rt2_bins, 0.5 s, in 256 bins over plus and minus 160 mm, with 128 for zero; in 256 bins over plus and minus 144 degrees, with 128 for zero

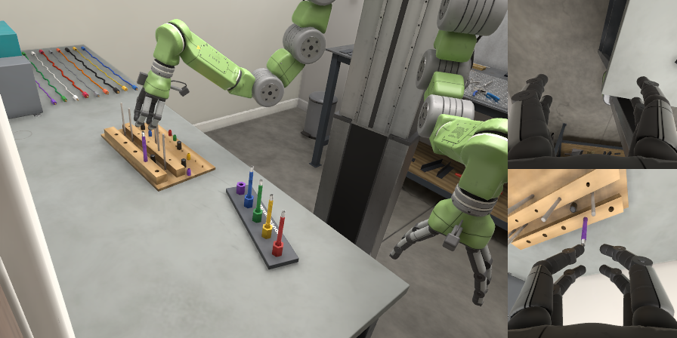R 499 -449 183, 33 -18 -93, 47 88 0, 22, tips 18 -19 147, 18 19 146, -18 19 147, -18 -19 146. L 452 376 177, 0 0 -100, 0 -100 0, 126, tips 18 74 147, 18 -74 147, -18 -74 147, -18 74 147. Base. Camera 1054 394 670, -67 -51 -54, -65 76 8

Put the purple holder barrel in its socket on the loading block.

0 132 111 119 127 127 128 210 128 128 128 128 128 128 128 128 128 128 128 128 128 128 128 128 128 128 0 128 128 128 128 128 128 128 128 128 128 128 128 128 128 128
